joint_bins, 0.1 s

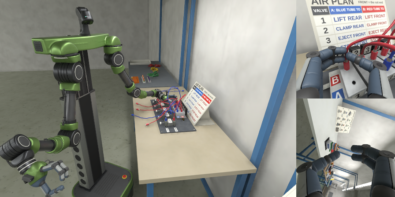R joints 75 13 115 40 -101 -80, 403 -610 283, 97 18 -16, 8 42 91, 24, tips 0 -21 130, 12 20 130, -12 20 131. L joints 68 24 54 80 -96 -19, 504 667 103, 98 17 -5, 16 -97 -17, 0, tips 0 8 129, 12 -6 131, -12 -8 131. Torso joints 660. Base. Camera 847 -885 804, -36 84 -40, 92 39 0

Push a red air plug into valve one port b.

128 128 128 128 128 128 49 128 128 128 128 128 128 128 128 128 128 127 129 128 128 128 0 128 132 130 128 123 129 128 124 129 128 128 128 128
